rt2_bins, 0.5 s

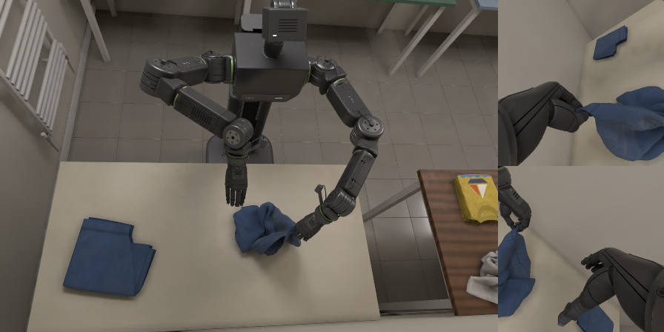R 551 -145 468, 0 0 -100, 100 0 0, 81, tips 13 -10 103, 18 89 104, 3 90 105, -11 90 102, -24 88 86. L 653 72 323, 0 0 -100, -50 87 0, 0, tips 15 -41 101, 14 -53 106, 4 -43 103, -10 -42 102, -23 -44 92. Base. Camera 902 -261 1445, -40 14 -91, 7 99 12

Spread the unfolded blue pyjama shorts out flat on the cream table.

0 128 128 164 128 128 128 0 128 128 128 128 128 128 128 128 128 128 128 128 128 128 128 129 128 164 128 128 128 255 128 128 128 128 128 128 128 128 128 128 128 128 128 128 128 128 128 128
